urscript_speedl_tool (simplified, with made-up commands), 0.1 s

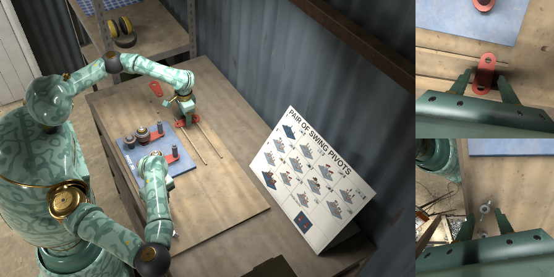R -175 1163 713, 0 100 0, 75 0 66, 44. L -105 1183 1147, 0 100 0, -44 0 90, 60. Base. Camera 1233, -1 75 66, 100 1 0

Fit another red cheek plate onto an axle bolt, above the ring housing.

right: speedl(in_tool([0.000, 0.000, 0.000, 0.00, 0.00, 0.00]), a=5)
right: rq_move(152)
left: speedl(in_tool([-0.004, -0.001, 0.037, 0.00, 0.00, 0.00]), a=5)
left: rq_move(115)
set_base([0.000, 0.000, 0.00])
